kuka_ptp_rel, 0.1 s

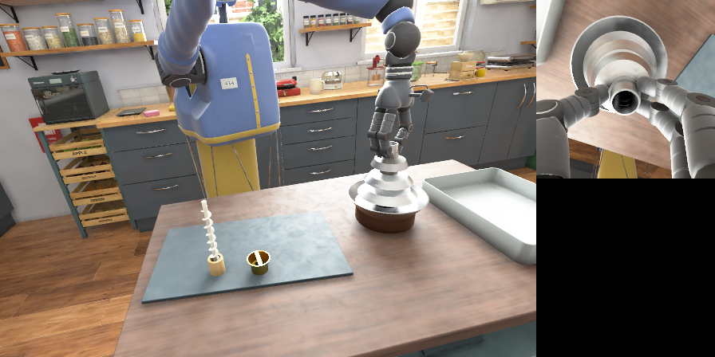R joints 118 0 -119 82 -69 28 -106, 823 126 1000, 5 -7 -100, 10 -99 7, 30, tips 0 -31 176, 15 22 177, -15 21 178. Torso joints 625. Base. Camera 1309 -487 1275, -81 41 -42, 48 87 -8

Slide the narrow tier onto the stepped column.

PTP_REL {A1 -0.13, A2 0.02, A3 -0.01, A4 0.10, A5 0.08, A6 -0.17, A7 0.11}
GRIP(15.1)
